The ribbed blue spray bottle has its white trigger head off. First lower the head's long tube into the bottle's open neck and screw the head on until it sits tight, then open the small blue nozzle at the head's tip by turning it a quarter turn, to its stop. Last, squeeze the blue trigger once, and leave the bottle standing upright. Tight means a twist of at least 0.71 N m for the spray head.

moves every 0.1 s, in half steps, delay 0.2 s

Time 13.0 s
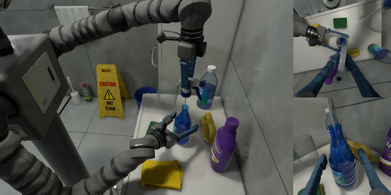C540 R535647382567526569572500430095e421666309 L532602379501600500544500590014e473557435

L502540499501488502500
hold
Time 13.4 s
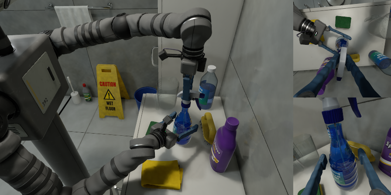C540 R535647382567526569572500430095e421666309 L533611379500600501536499593014e475563436

hold
hold
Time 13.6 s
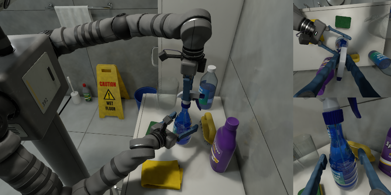C540 R535647382567526569572500430095e421666309 L533611379500600501536499593014e475563436

L499500498
L497502500
L497504500
L498508501
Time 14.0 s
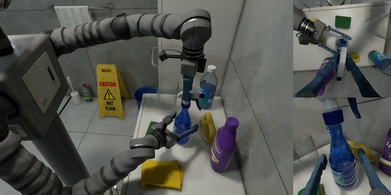C540 R535647382567526569572500430095e421666309 L532611379500600501536499593014e475563436

L500510500
L499512498
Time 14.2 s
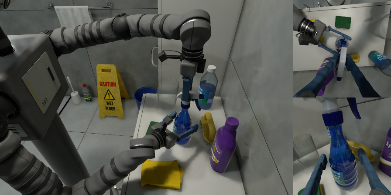C540 R535647382567526569572500430095e421666309 L532611379500600501536499593014e475564437

L500512500
L500512500
